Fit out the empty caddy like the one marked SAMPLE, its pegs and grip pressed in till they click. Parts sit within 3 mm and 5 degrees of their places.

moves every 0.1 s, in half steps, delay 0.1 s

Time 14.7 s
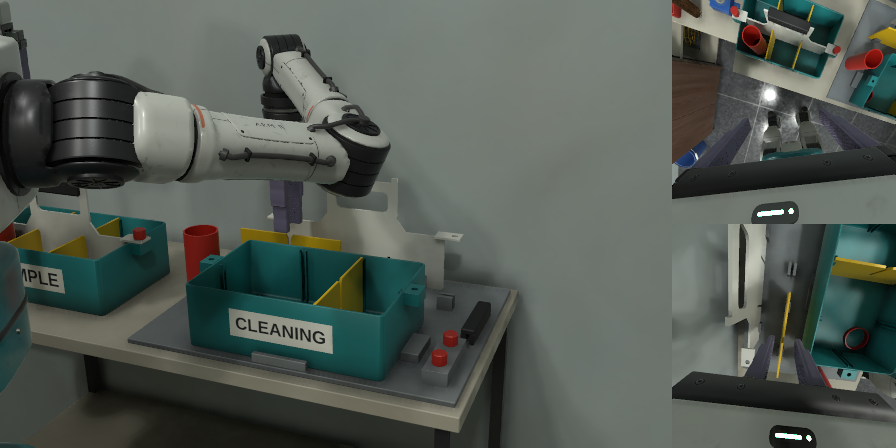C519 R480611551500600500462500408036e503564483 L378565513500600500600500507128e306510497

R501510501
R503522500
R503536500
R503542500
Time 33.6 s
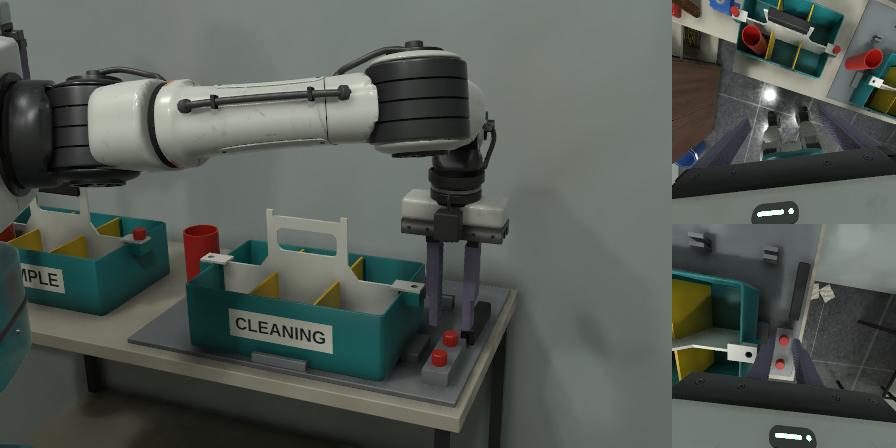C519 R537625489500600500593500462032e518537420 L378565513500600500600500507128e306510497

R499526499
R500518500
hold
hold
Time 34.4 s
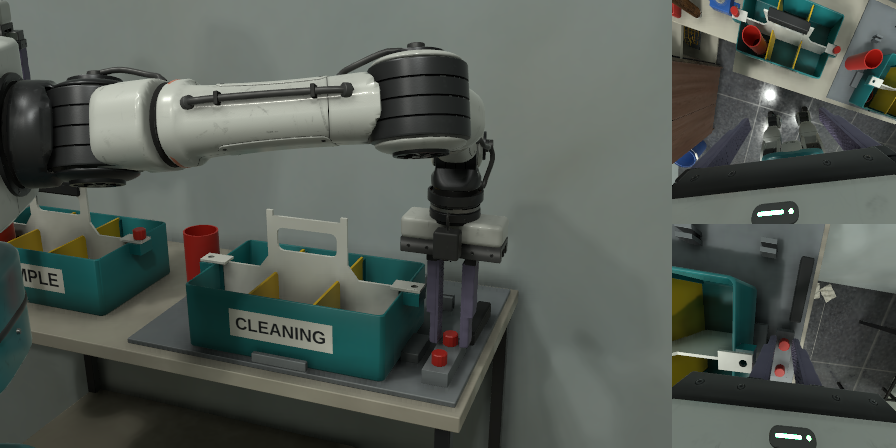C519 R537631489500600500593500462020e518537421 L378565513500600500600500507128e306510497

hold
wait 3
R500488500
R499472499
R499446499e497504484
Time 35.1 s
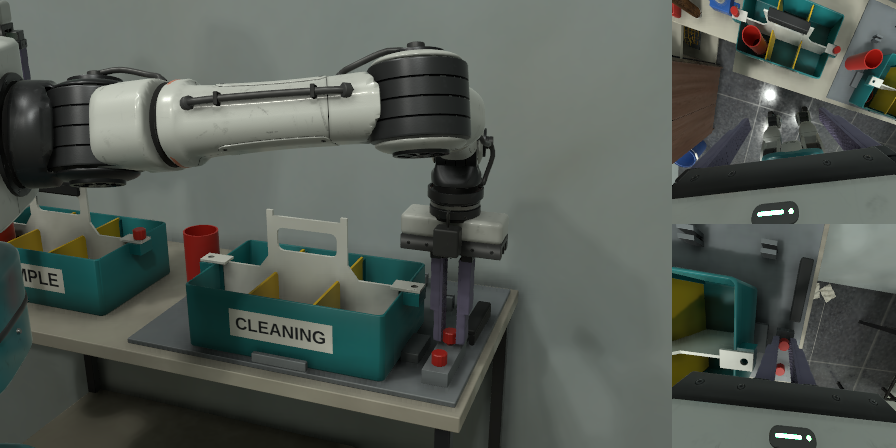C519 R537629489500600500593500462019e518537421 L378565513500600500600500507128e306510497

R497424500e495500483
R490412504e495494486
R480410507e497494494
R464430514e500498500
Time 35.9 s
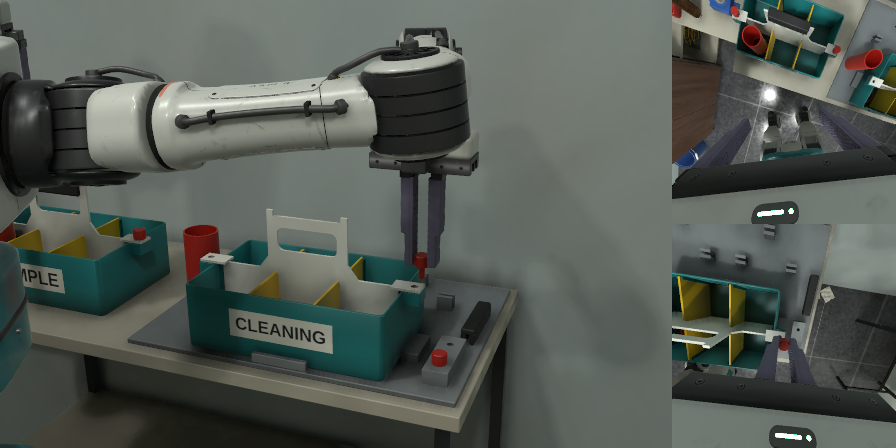C519 R527604492501600500593499462019e517537418 L378565513500600500600500507128e306510497

hold
hold
hold
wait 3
R500508500
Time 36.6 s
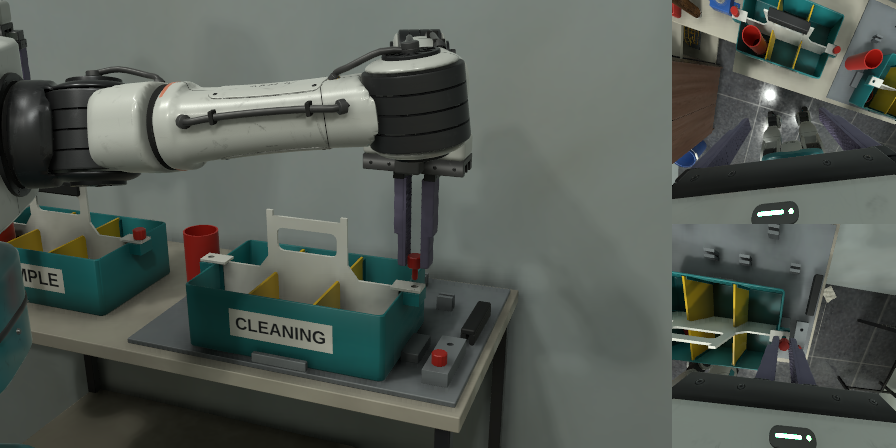C519 R525604493500600500593500462019e517537418 L378565513500600500600500507128e306510497

R500514500
R500518500
R500520500
R500522500
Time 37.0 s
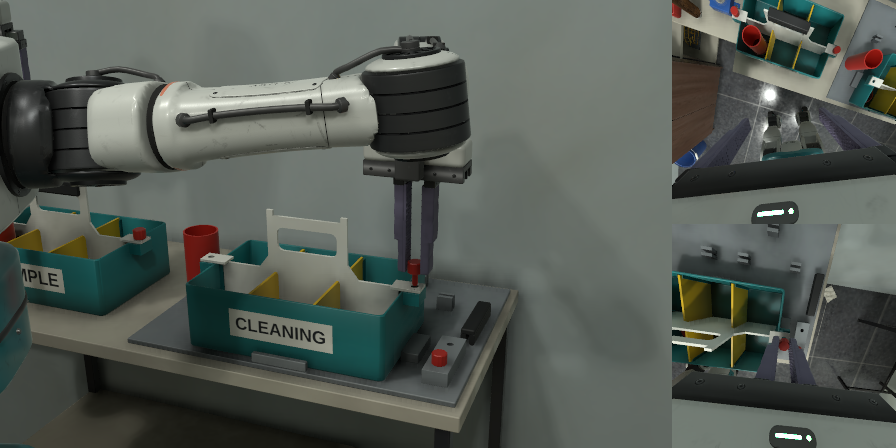C519 R525607493500600500593500462019e517537418 L378565513500600500600500507128e306510497

R500522500
R499526499
R499524499
R499526499
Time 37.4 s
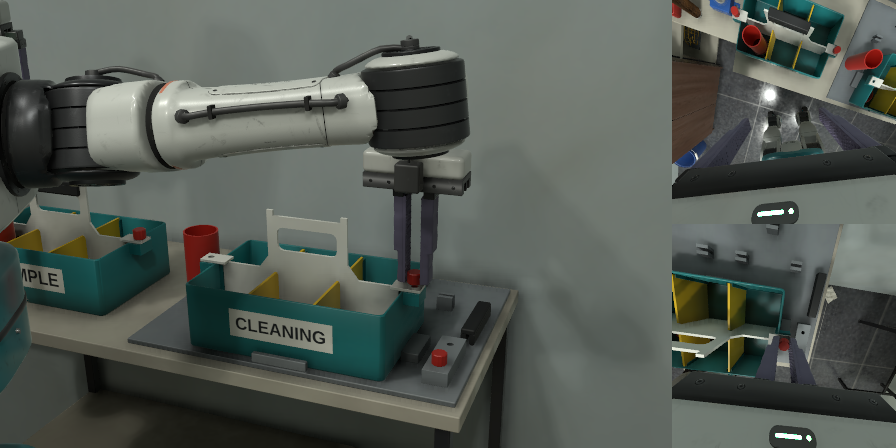C519 R525610493501600501593500462019e517537418 L378565513500600500600500507128e306510497

R500526500
R499526499
R499528499
hold
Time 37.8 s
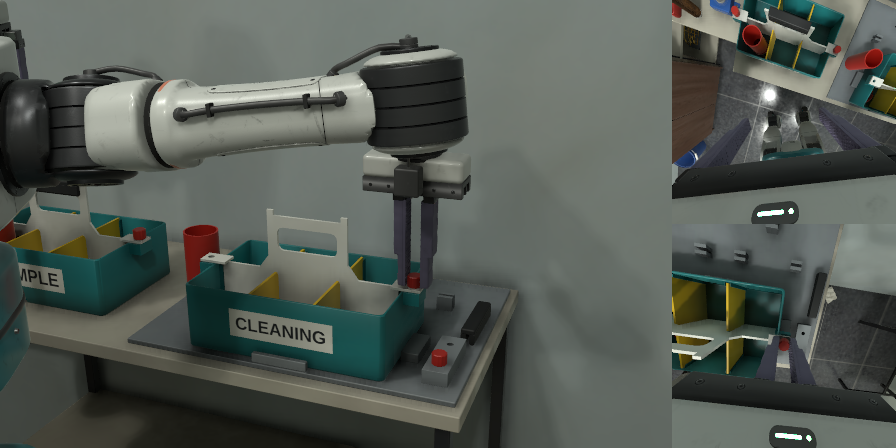C519 R525611493501600501593500462019e517537419 L378565513500600500600500507128e306510497

hold
R499520499
R499512499
R499504499
R499498499
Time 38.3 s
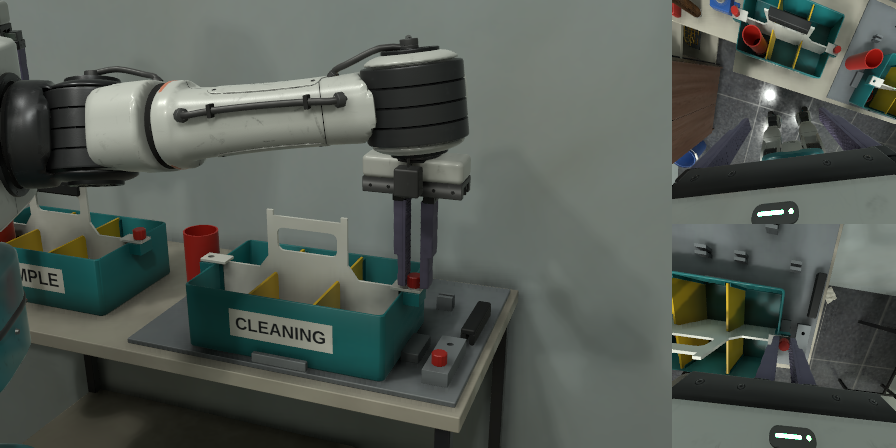C519 R525611493501600501593500462019e517537418 L378565513500600500600500507128e306510497

R499496499
hold
hold
hold
hold
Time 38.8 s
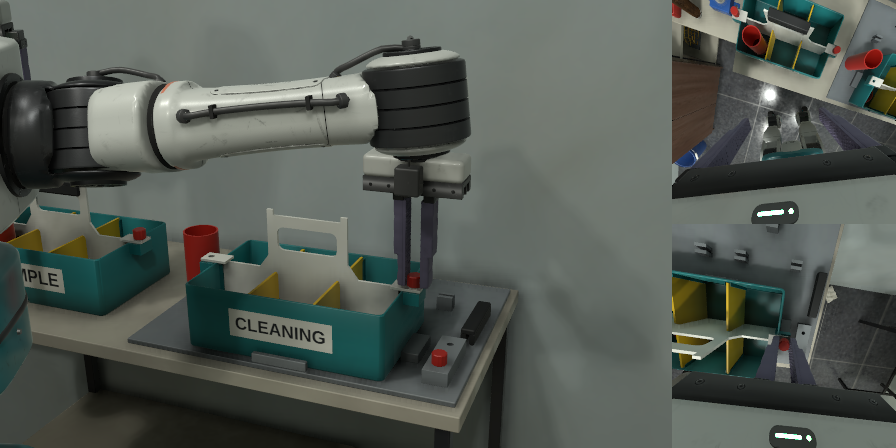C519 R525611493500600500593500462019e517536418 L378565514500600500600500507128e306510497

R499498499500500500514
hold
hold
hold
hold
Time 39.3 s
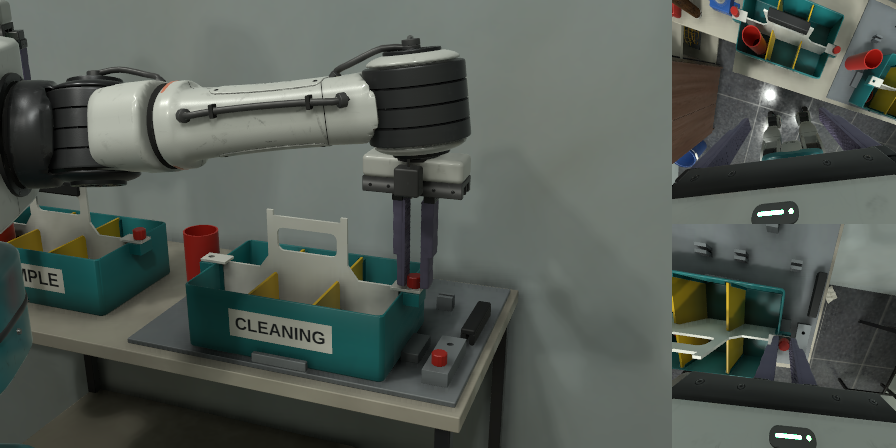C519 R525611493500600500593500462031e517536418 L378565513500600500600500507128e306510497

hold
hold
hold
R500490500
R501478499
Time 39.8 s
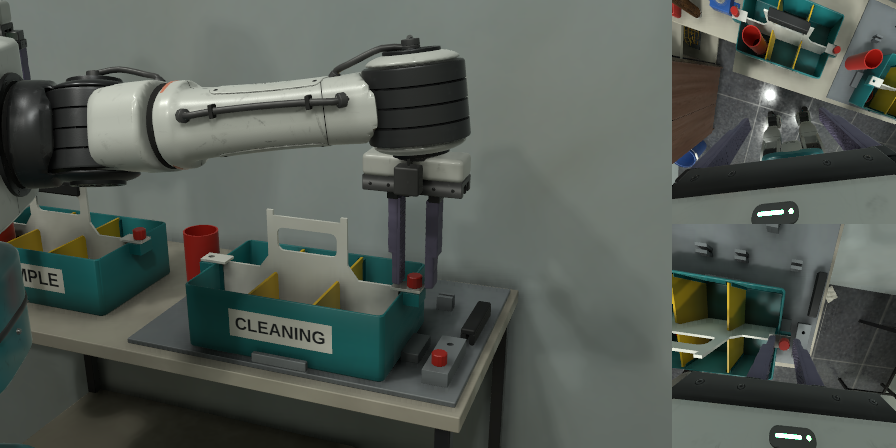C519 R525611493500600500593500462033e517536418 L378565513500600500600500507128e306510497

R503466492
R508464482
R513484470
R517512456e487498461
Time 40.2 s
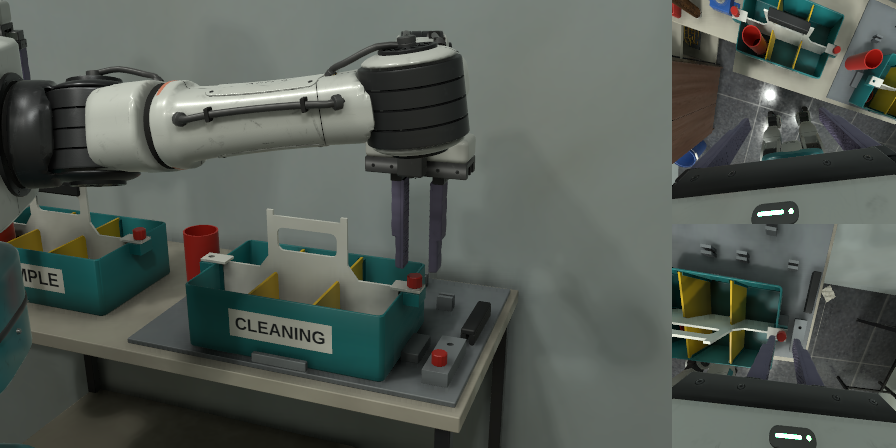C519 R526604490500600500593500462033e516536416 L378565513500600500600500507128e306510497

R521540446
R523560445
R516570458
R511568474
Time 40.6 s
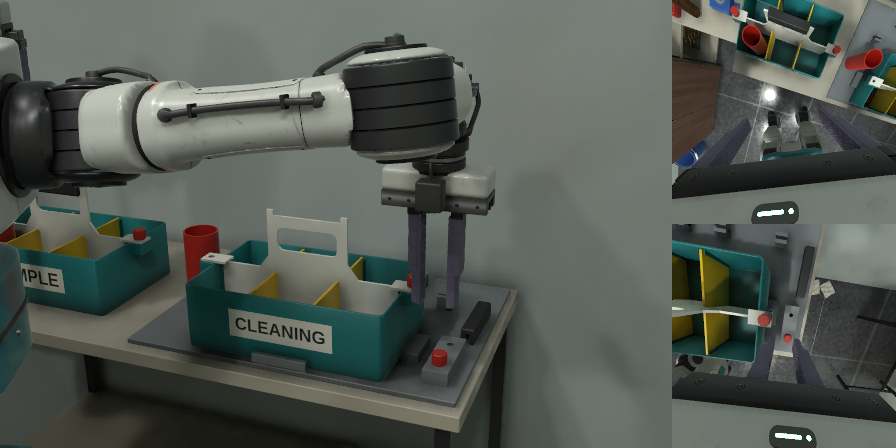C519 R531614479500600500593500462033e513535407 L378565513500600500600500507128e306510497

R506550486
R502530493
R499512499
hold
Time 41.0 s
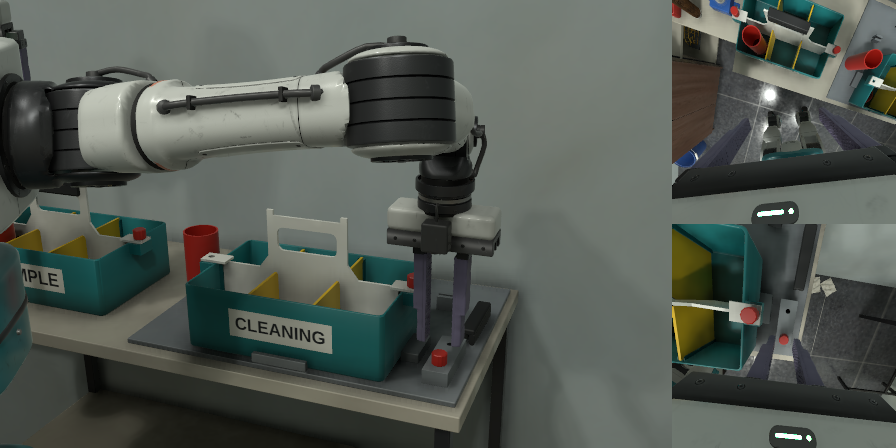C519 R532624476500600500593500462033e513535406 L378565513500600500600500507128e306510497

R500500503
hold
hold
hold
R500506500
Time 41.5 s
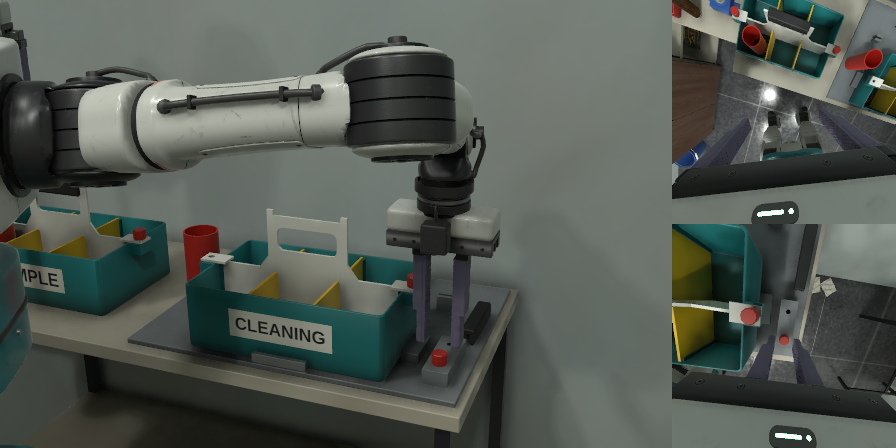C519 R532624476500600500593500462033e513535407 L378565513500600500600500507128e306510497

R500514500
R500524500
R500530500e504510504
R500524500
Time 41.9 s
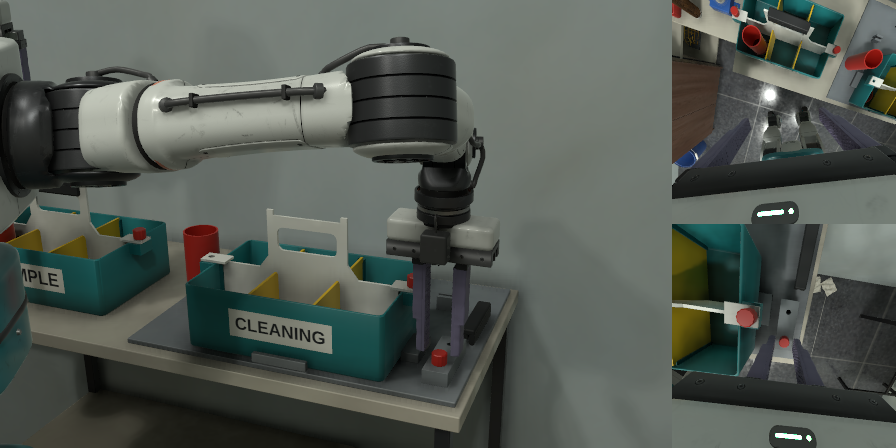C519 R532628476500600500593500462033e513535408 L378565513500600500600500507128e306510497

R500516500
R500508497
hold
R500500500
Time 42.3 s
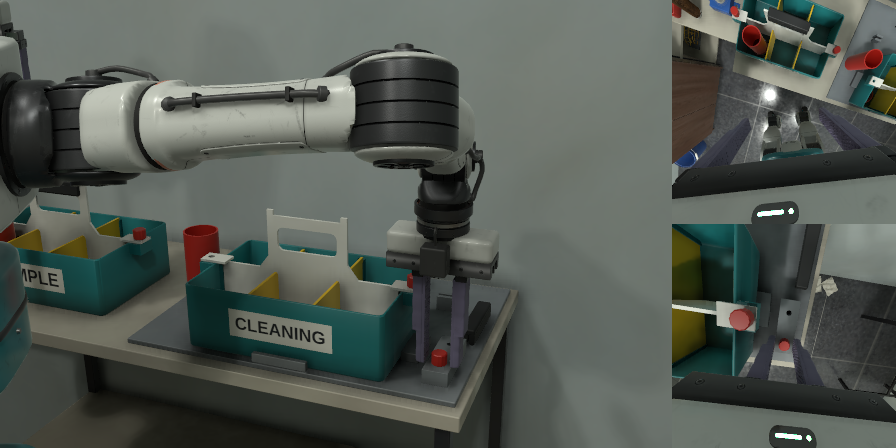C519 R532631476500600500593500462033e514536408 L378565513500600500600500507128e306510497

R500500500500500500467
hold
hold
hold
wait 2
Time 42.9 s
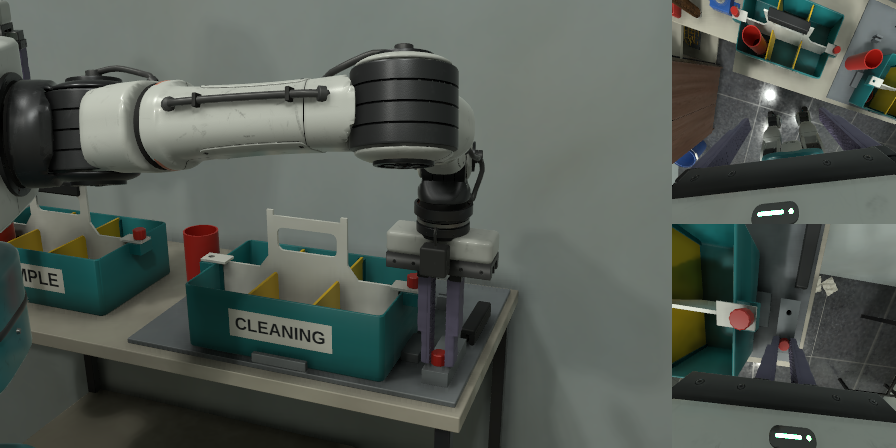C519 R532631476500600500593500462019e514536408 L378565513500600500600500507128e306510497

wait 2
R500488500
R499470501
R494444503
R487424504
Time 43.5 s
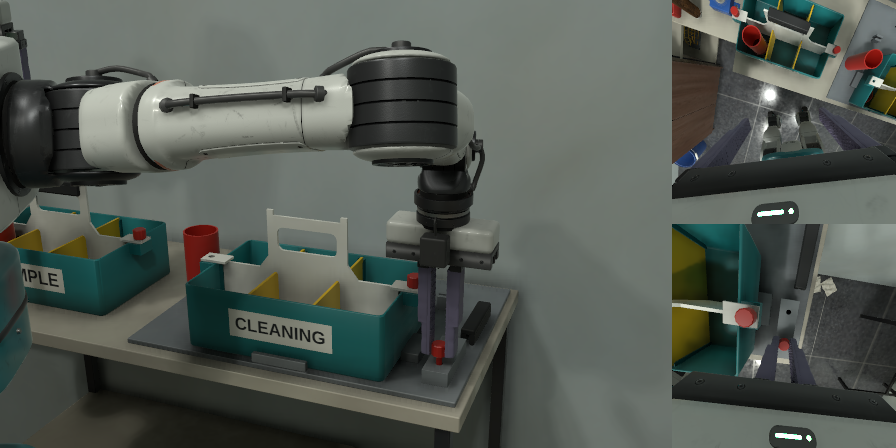C519 R532626476501600500593500462019e513536407 L378565513500600500600500507128e306510497

R468416510
R447418515e496498493
R426438523
R412460530
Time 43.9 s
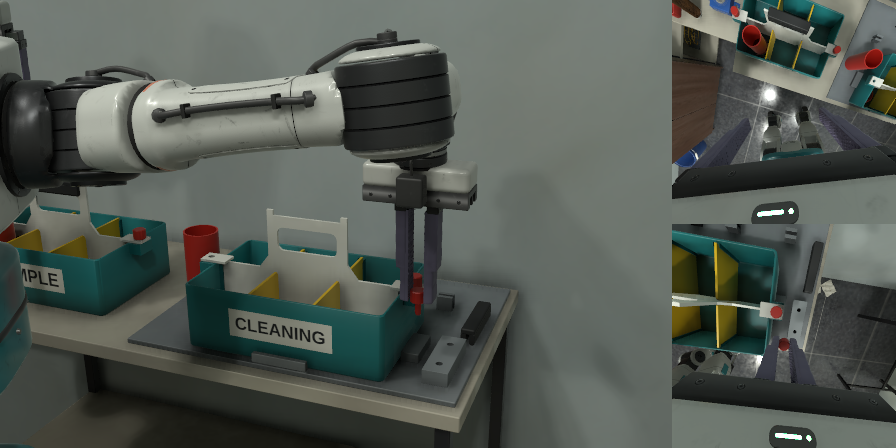C519 R523608479501600500593499462019e512534405 L378565513500600500600500507128e306510497

R402480537
R400494541
R401500545e525516564
R404502548e527526575
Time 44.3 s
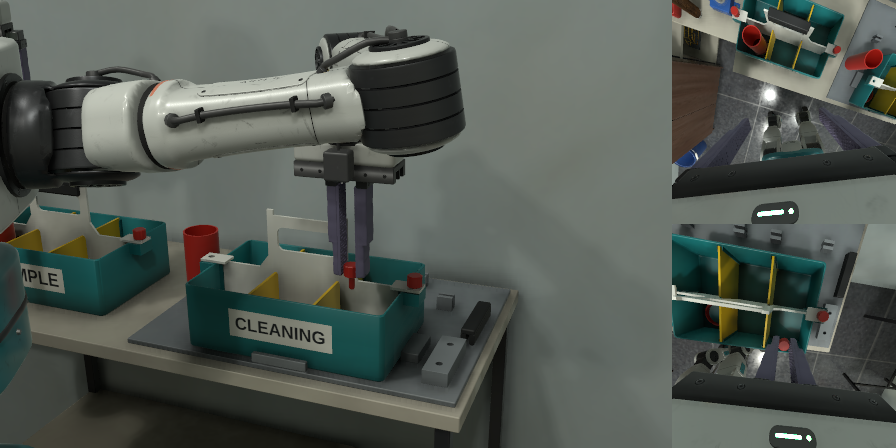C519 R502604487501600500593499462019e515534412 L378565513500600500600500507128e306510497

R408502553
R409500557
R409500560
R412500560
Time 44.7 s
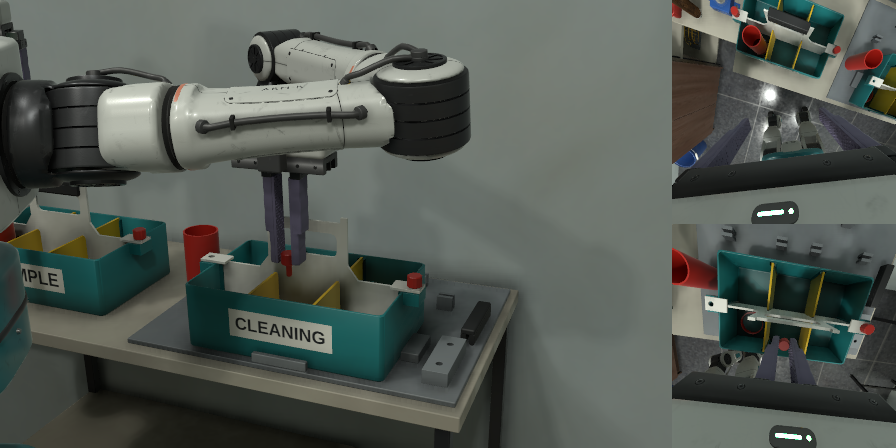C519 R481604499501600500593499463019e520540432 L378565513500600500600500507128e306510497

R416500565
R418500568
R424500565
R434500559
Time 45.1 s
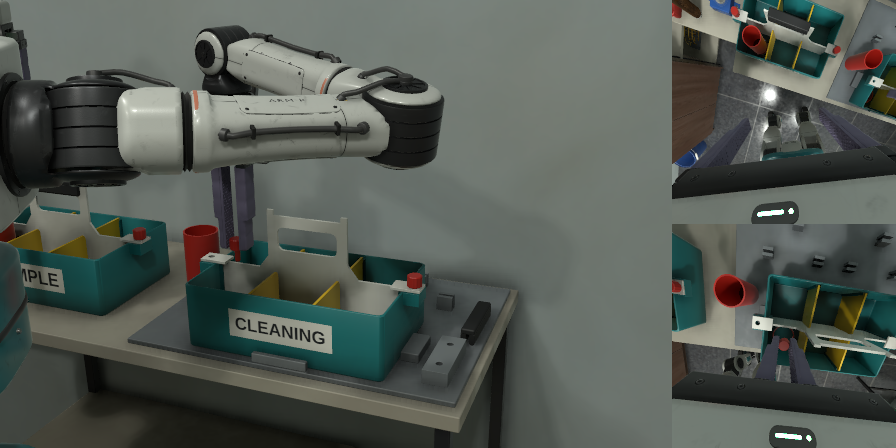C519 R463604513501600499593499462019e517550460 L378565513500600500600500507128e306510497

R454500544
R473500527
R489500512e494496514
R497500503 Le499498499
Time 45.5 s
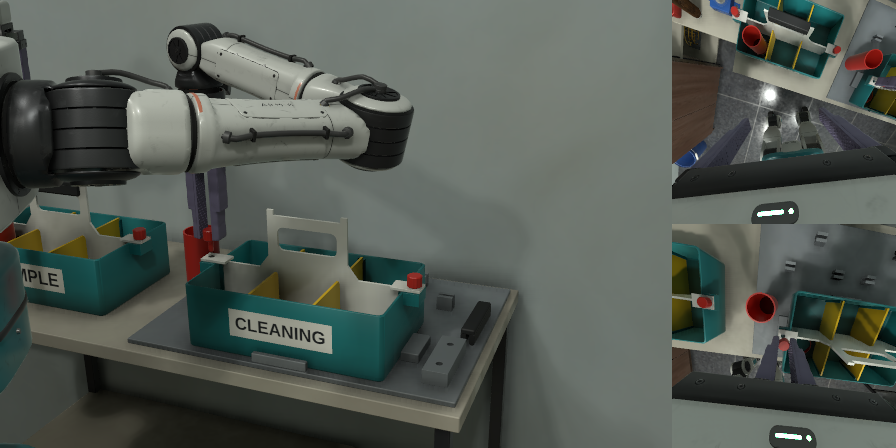C519 R454604522500600500593499462019e510555476 L378565513500600500600500507128e306510497

hold
hold
hold
hold
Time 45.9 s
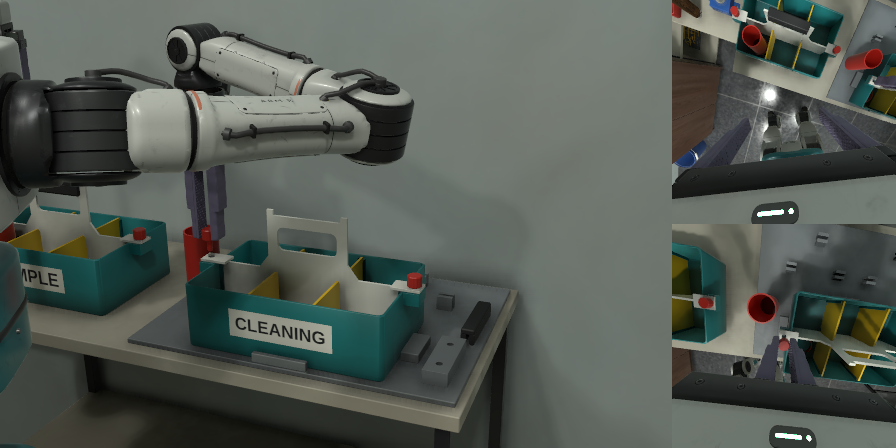C519 R453604522500600500593500462019e510553476 L378565513500600500600500507128e306510496

hold
R501508501
R500514503
R500518503
R500520500
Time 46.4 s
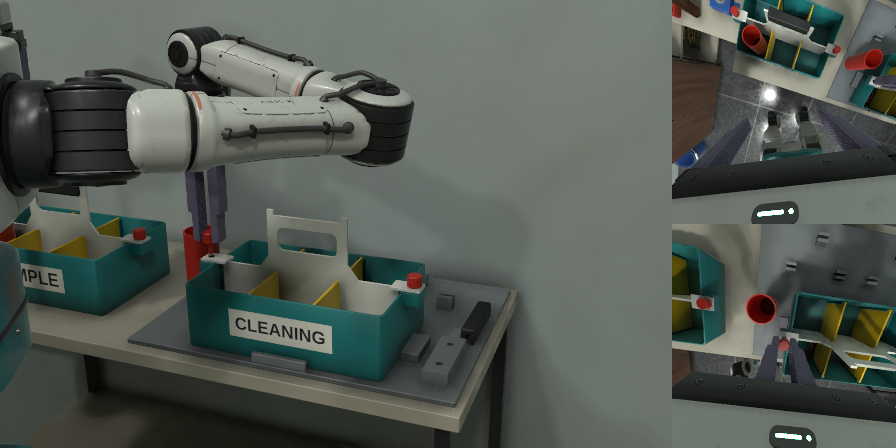C519 R454606522500600500593500462019e510553476 L378565513500600500600500507128e306510496

R500522500
R500522500
R500524500
R500524500
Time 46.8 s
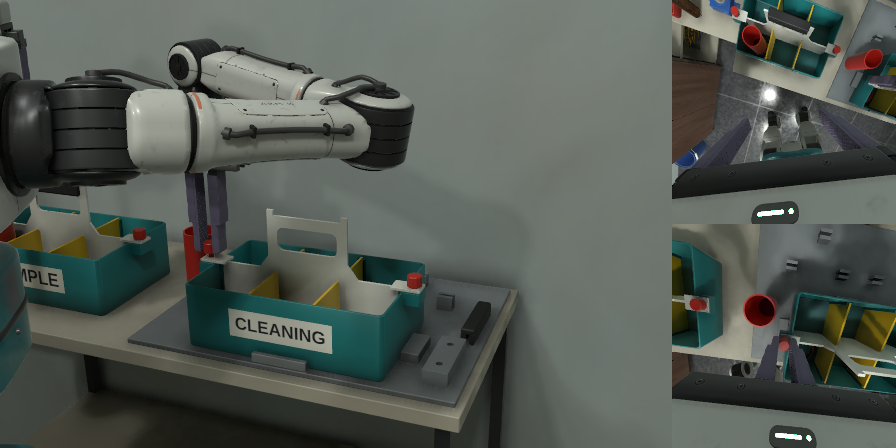C519 R454610522500600500593500462019e510555475 L378565513500600500600500507128e306510496

R500524500
R499522499
R499526499
R499530499
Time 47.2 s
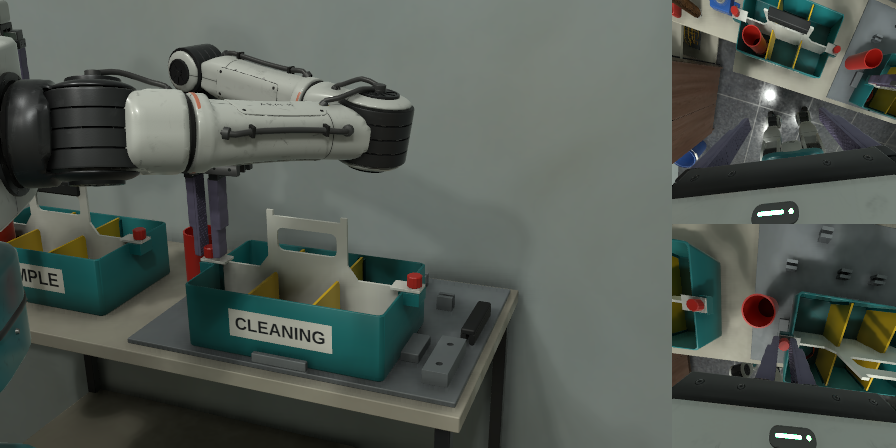C519 R454611522500600501593500462019e511555475 L378565513500600500600500507128e306510497

hold
hold
R499520499
R499512499
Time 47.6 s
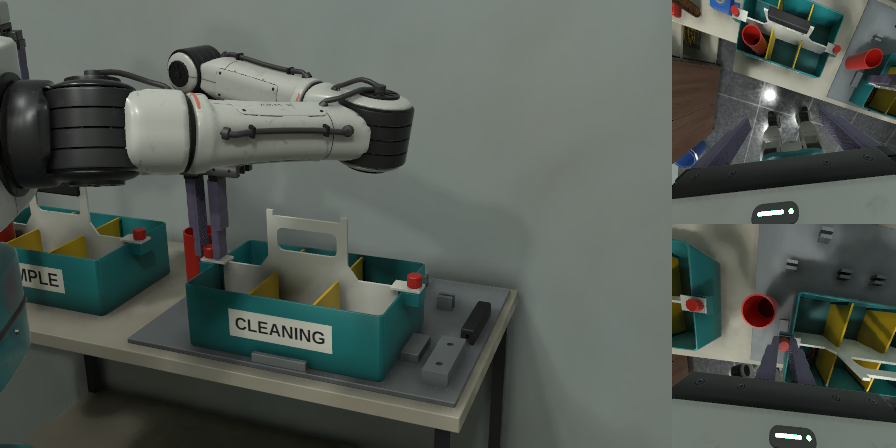C519 R454612522501600501593500462019e511555475 L378565513500600500600500507128e306510497

R499504499
R499496499
hold
hold
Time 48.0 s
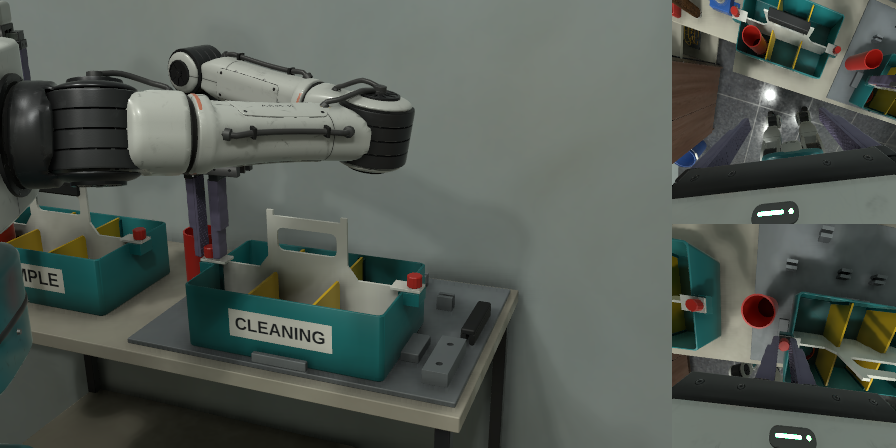C519 R454611522500600500593500462019e511555475 L378565514500600500600500507128e306510496

hold
R500496500
hold
hold
R500496500500500500514
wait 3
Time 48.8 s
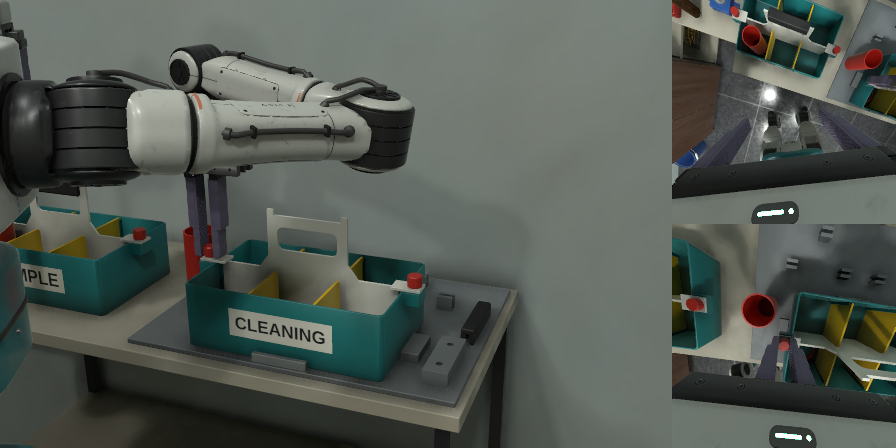C519 R454611522500600500593500462019e511555475 L378565513500600500600500507128e306510496

hold
hold
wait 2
R500488500
R498474504
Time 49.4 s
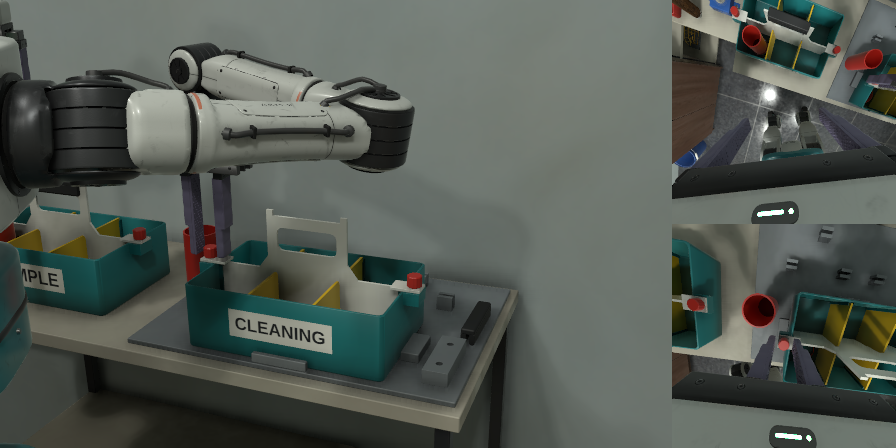C519 R454611522500600500593500462033e511555475 L378565513500600500600500507128e306510496

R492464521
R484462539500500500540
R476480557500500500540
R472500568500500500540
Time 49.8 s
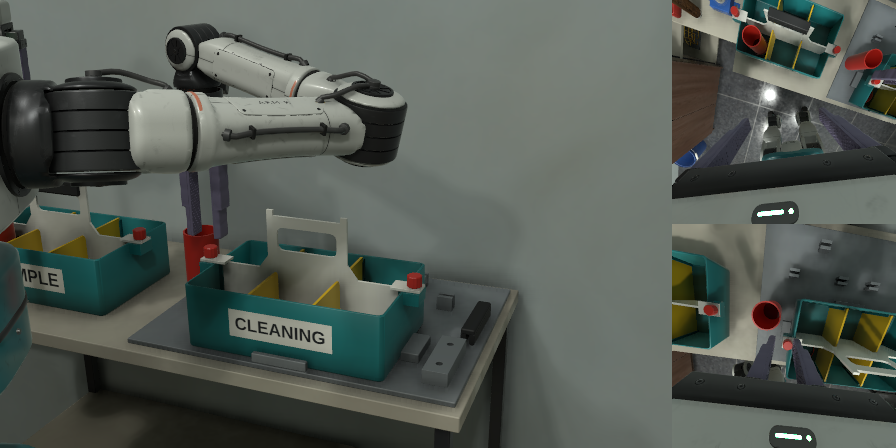C519 R452604527500600500593500462033e508554480 L378565513500600500600500507128e306510496

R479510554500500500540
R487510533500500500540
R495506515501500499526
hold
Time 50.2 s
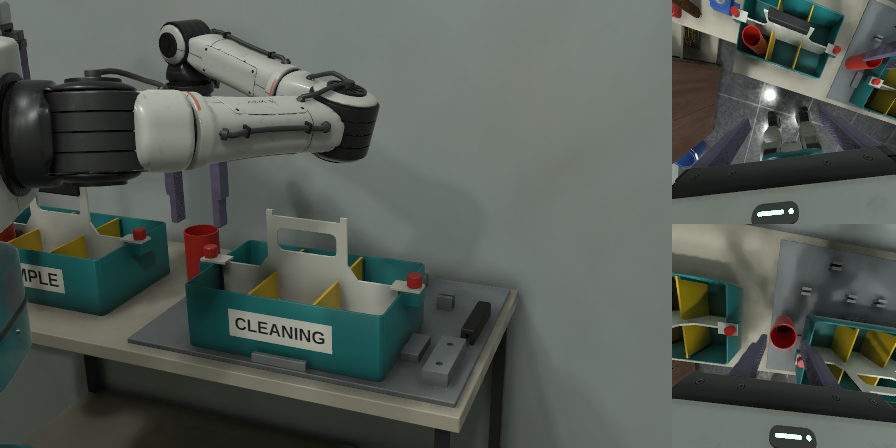C519 R447604538500600499593500462072e500556489 L378565514500600500600500507128e306510496

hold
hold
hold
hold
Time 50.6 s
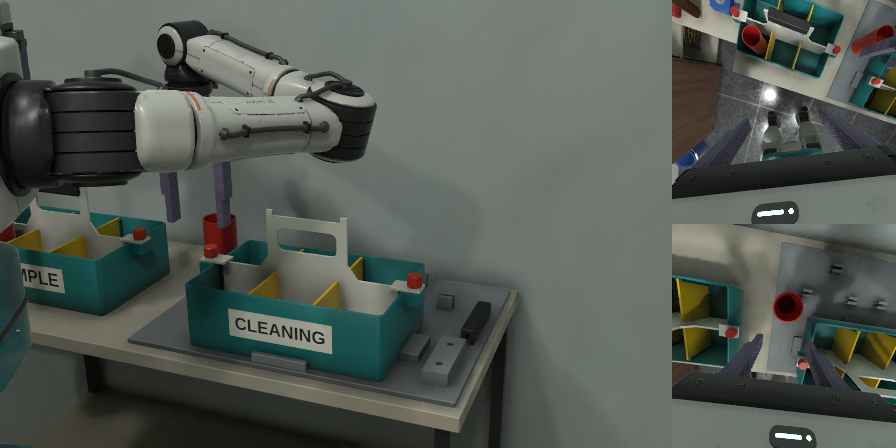C519 R447605539501600500593499462078e500556489 L378565513500600500600500507128e306510496

hold
R504500513
R510500529
R517500546
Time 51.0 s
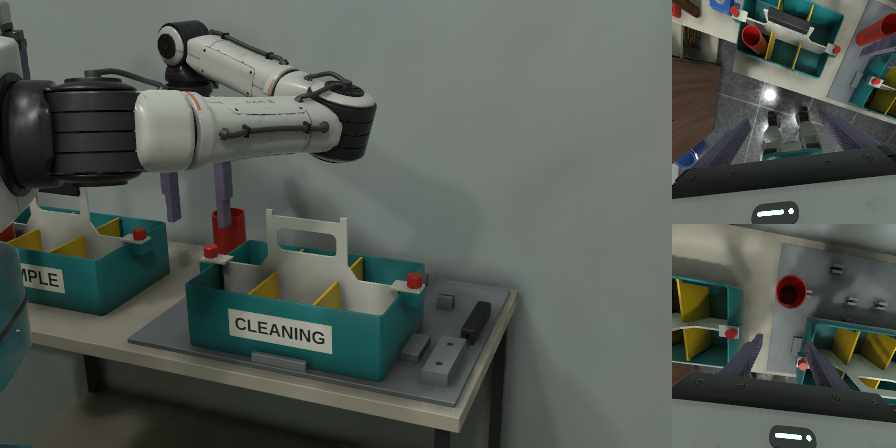C519 R447605540501600500593499462078e500556490 L378565513500600500600500507128e306510496

R522500558
R520500552
R514500536
R506500516
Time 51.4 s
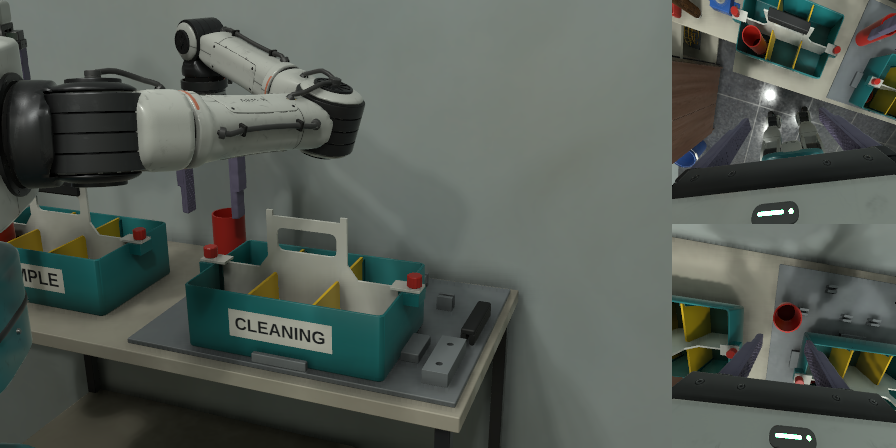C519 R451605551500600499593499462078e496555494 L378565514500600500600500507128e306510496

R501500504
hold
hold
hold
R503500506
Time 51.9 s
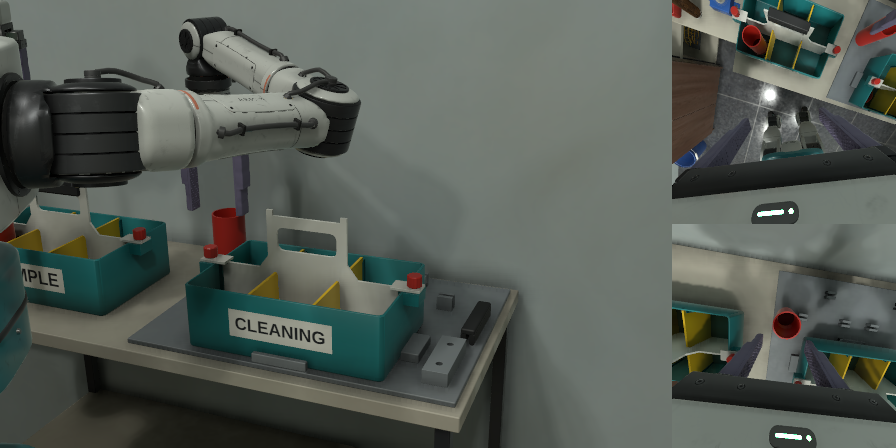C519 R452605553501600500593499462078e495555494 L378565513500600500600500507128e306510496

R506500513
R510500523
R513500529
R510500526
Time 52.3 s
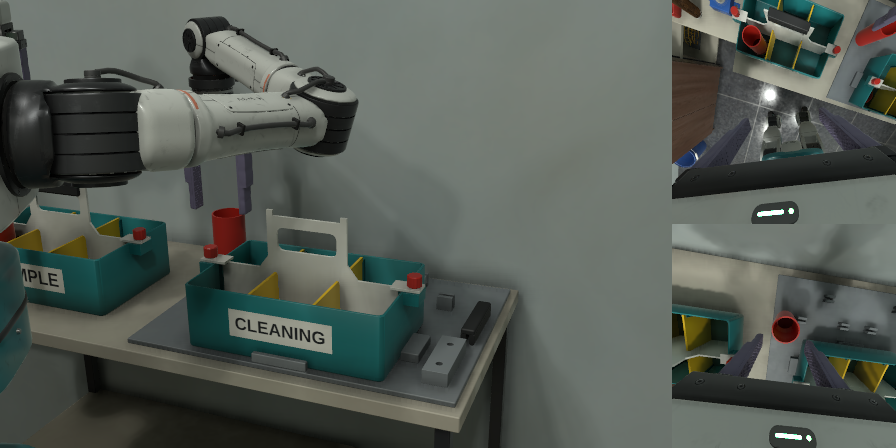C519 R454605556501600500593499462078e494555495 L378565513500600500600500507128e306510496

R508500517
R505500509
hold
hold
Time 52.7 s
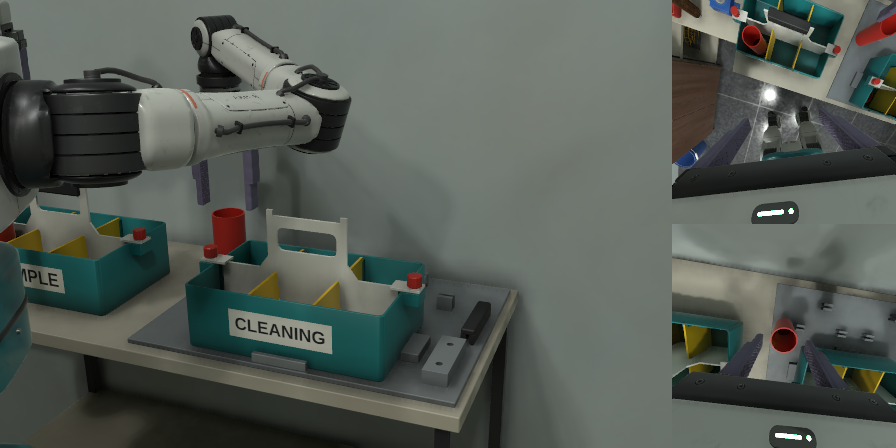C519 R455605560500600500593500462078e492555497 L378565513500600500600500507128e306510496

hold
hold
R500508500
R500518500
R500530500
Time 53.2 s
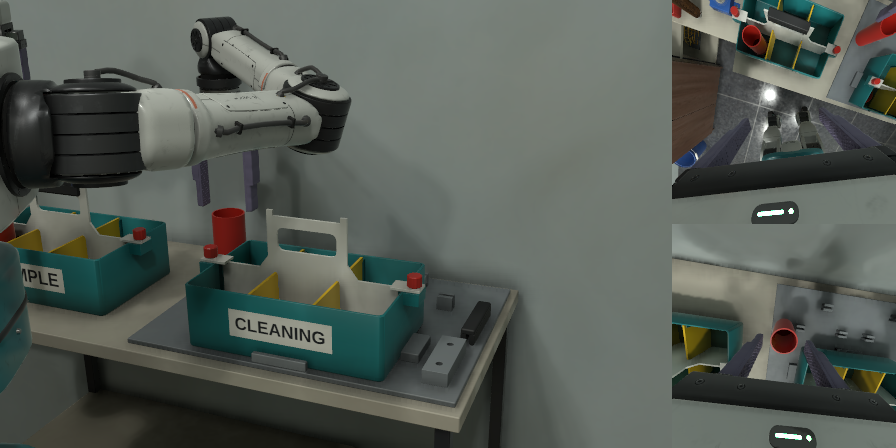C519 R455606560501600500593500462078e492555497 L378565513500600500600500507128e306510496

R499538499
R499532499
R500522500
R500510500
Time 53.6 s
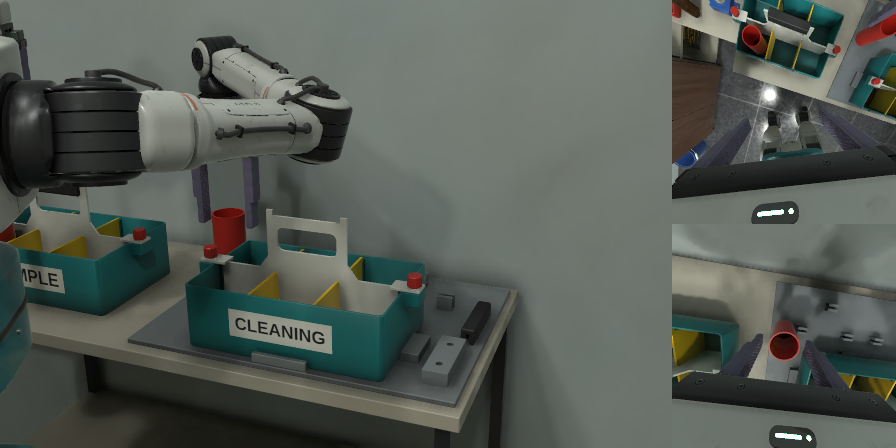C519 R455613560501600500593499462078e493558496 L378565513500600500600500507128e306510496

R500504500
hold
R500500500500500500472
hold
hold
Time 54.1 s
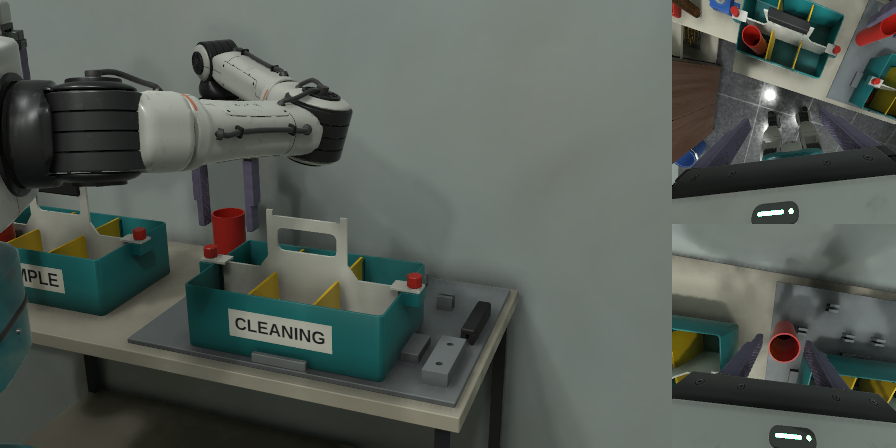C519 R455614560501600500593499462077e493558496 L378565513500600500600500507128e306510496

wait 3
R500500500500500500494
hold
hold
R500486500
R501468499
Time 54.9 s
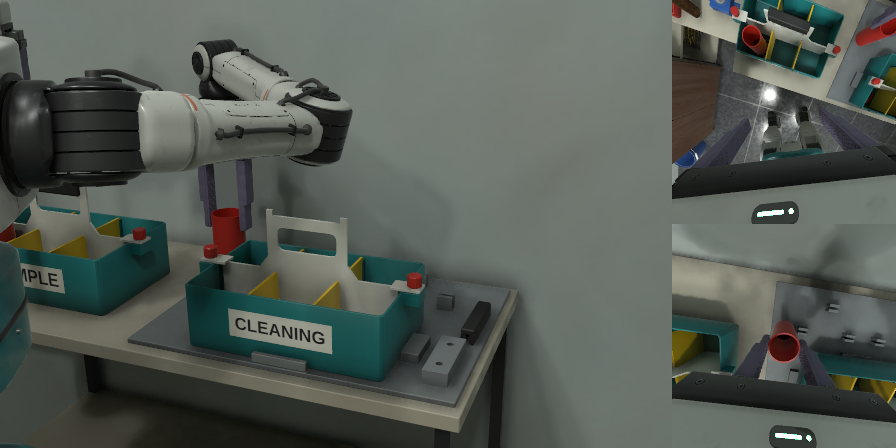C519 R455614560501600500593499462053e493558496 L378565513500600500600500507128e306510496

R500442494
R502418487e507460499
R505408469e521444487
R509410449e533436474 Le500500500
